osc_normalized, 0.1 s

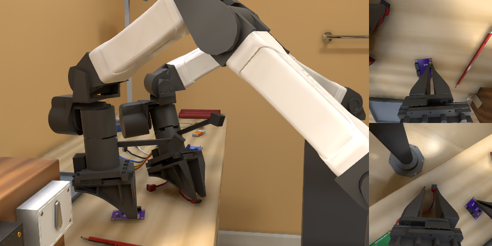R 365 61 19, -33 30 -89, 45 88 13, 25. L 454 176 16, -6 -2 -100, -34 94 0, 5. Camera 173 791 322, 28 -94 -21, -96 -29 0

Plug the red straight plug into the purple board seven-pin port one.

[0.025, 0.017, 0.016, 0.004, -0.009, 0.000, 0.32, 0.000, 0.000, 0.000, 0.000, 0.000, 0.000, 1.00]
